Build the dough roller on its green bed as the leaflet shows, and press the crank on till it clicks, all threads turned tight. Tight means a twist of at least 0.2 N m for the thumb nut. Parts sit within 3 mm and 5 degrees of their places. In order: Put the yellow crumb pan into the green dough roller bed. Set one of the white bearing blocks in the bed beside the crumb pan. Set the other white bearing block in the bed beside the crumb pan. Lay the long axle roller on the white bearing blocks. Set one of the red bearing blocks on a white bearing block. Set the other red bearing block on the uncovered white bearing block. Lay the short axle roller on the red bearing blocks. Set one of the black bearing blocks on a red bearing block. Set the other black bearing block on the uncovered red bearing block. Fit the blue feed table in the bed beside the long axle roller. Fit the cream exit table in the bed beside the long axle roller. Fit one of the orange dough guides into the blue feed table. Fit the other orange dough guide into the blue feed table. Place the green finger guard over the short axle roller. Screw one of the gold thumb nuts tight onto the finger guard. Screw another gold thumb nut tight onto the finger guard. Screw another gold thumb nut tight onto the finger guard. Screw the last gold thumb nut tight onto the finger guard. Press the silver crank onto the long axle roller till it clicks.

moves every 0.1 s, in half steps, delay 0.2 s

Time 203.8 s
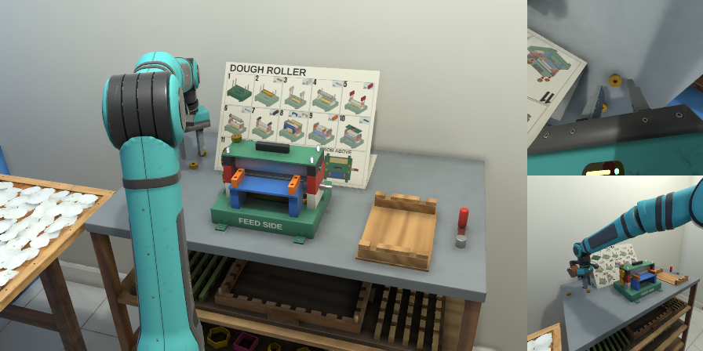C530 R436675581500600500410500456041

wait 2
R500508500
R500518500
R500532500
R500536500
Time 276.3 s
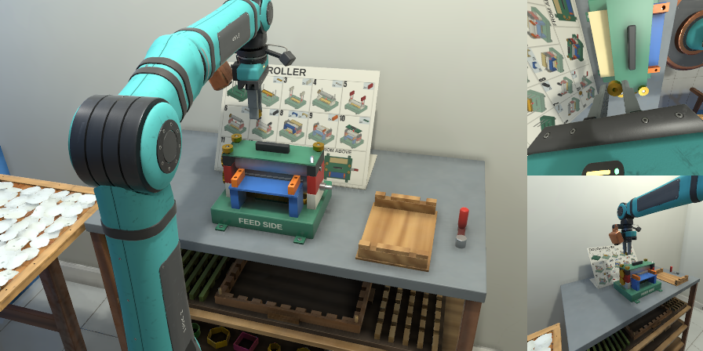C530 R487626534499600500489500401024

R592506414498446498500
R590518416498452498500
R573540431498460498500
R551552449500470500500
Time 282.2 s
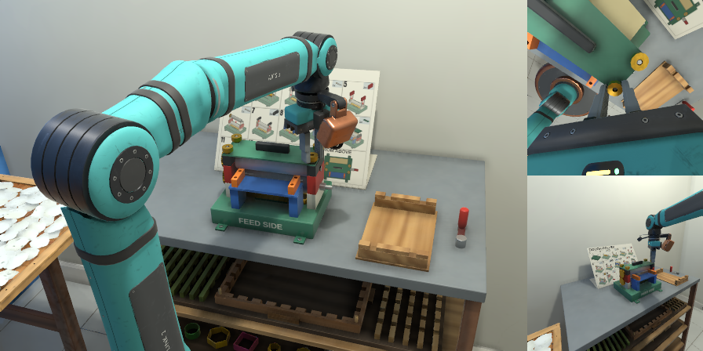C530 R514642510500600501593500537024

R498502498500578500500
hold
R497502497498510500500
hold
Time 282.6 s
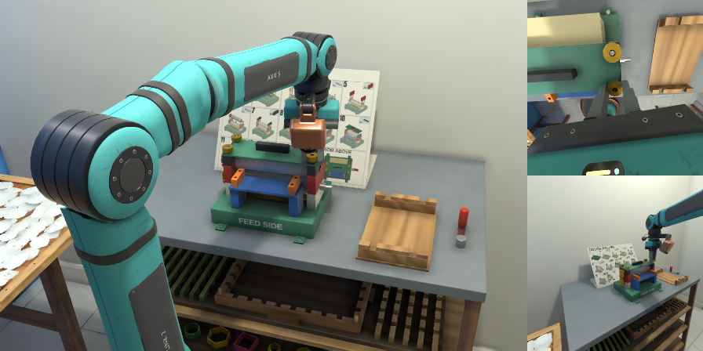C530 R513642510500600501597500477024

hold
R499498498500500500500
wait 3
R498498499500500500510
R498498499500500500508
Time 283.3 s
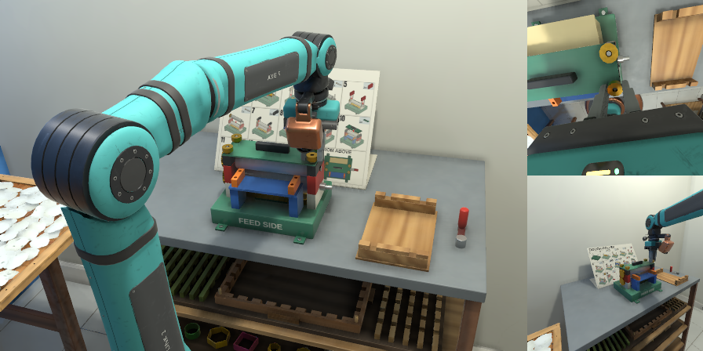C530 R513642510500600500597500475024

hold
hold
R499498498500496500500
R499498498500464500500
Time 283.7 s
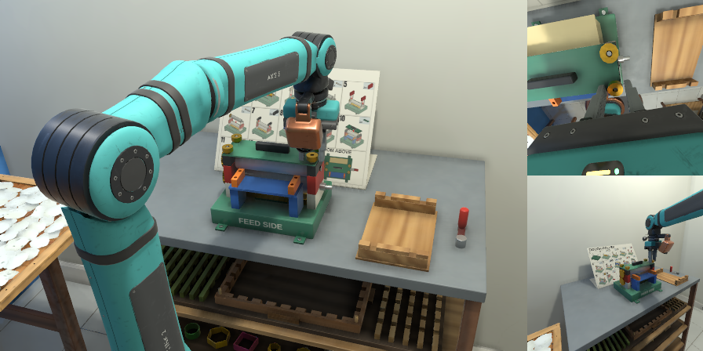C530 R513642510500600500597500475032

R500500498500422500500
R500500498500392500500
R500500498500380500500
R498498498500378500500
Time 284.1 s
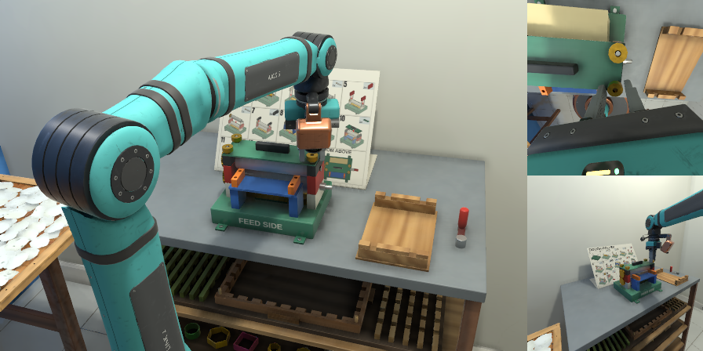C530 R514643510500600500597500525032

R498498499500376500500
R498498499500376500500
R499498499500378500500
R498498497500378500500
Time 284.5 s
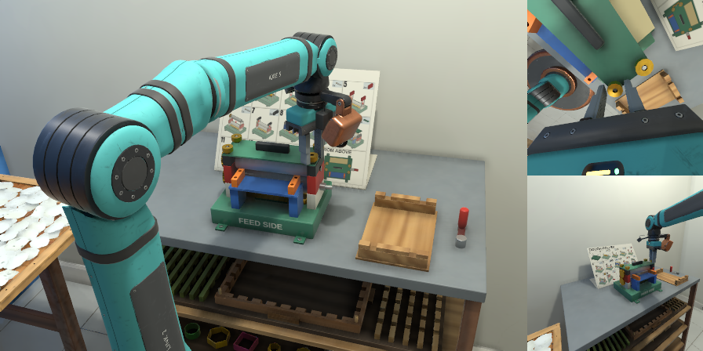C530 R514643510499600499550501587032

R498496496500378500500
R500498498502376500500
R500498498502376500500
R498498498500378500500
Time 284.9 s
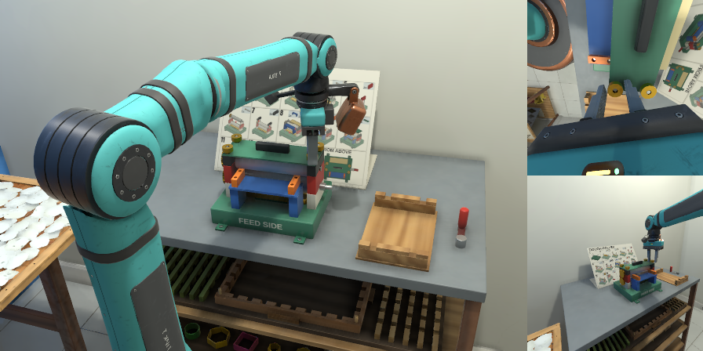C530 R514643510500600499483501598032

R499496497500378500500
R498498499500378500500
R499498499500378500500
R499498498500378500500
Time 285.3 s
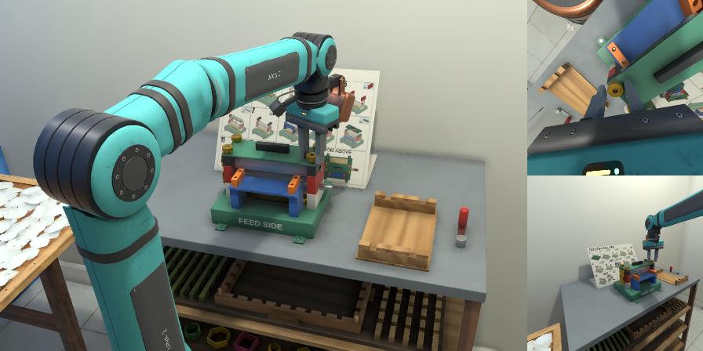C530 R514643510500600499417501556032

R499496498500376500500
R500498498500376500500
R498498498500378500500
R498498498500378500500
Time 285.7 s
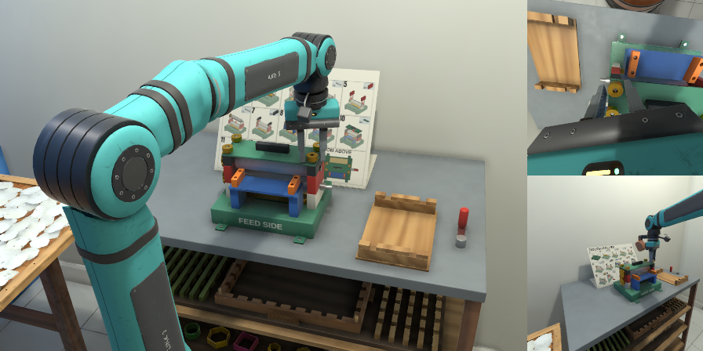C530 R514643510501600499402501480032

R499498497502378501500
R499498497501378503500
R499498499500378500500
R499496498500376500500
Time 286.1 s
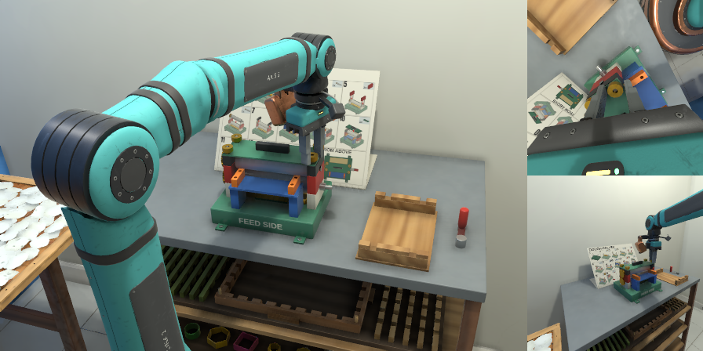C530 R514643510500600500445501416032

R497496499500376500500
R498498498500378500500
R498498498500380500500
R498498498500414500500
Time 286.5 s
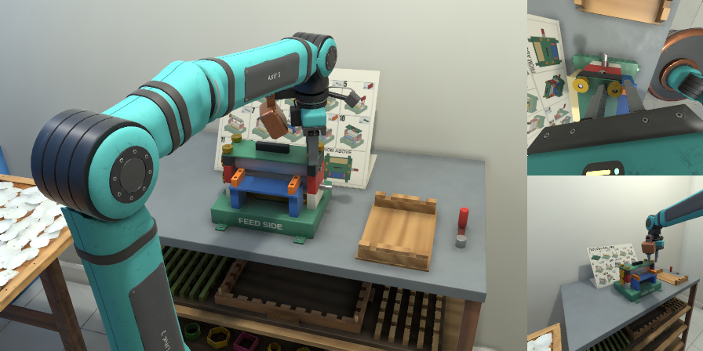C530 R513643510500600501531501405032

R499498497500458500481
R498498499498524499500
R499498497498578499500
R499498497500610500500
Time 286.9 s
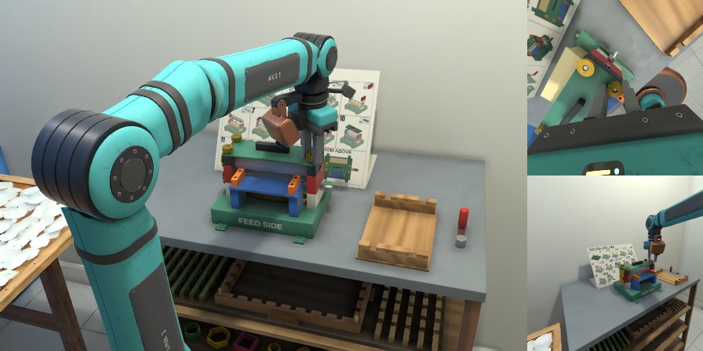C530 R513643510500600500552501415025

R501498498500620500500
R500498498500622500500
R500498498500624500500
R500498498500624500500
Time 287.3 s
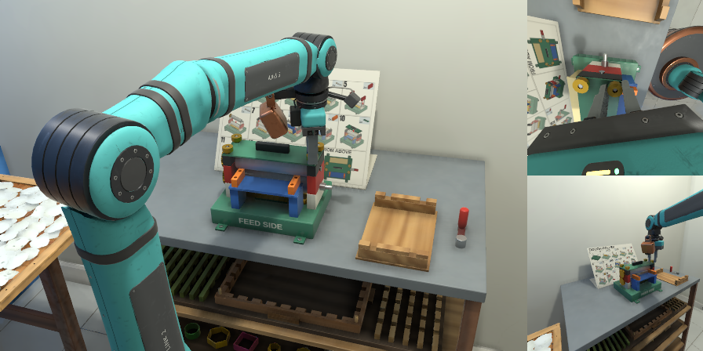C530 R513643510500600500471500404024

R499498498500624500500
R499498498500622500500
R500498497500622500500
R499498497500622500500
